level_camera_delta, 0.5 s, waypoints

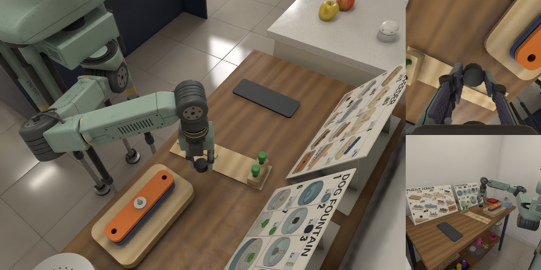R -61 731 459, 1 100 0, -100 1 2, 36. Base. Camera 1689, -6 80 60, 100 8 0

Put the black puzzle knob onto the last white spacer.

R385475429500473501492 B500500500
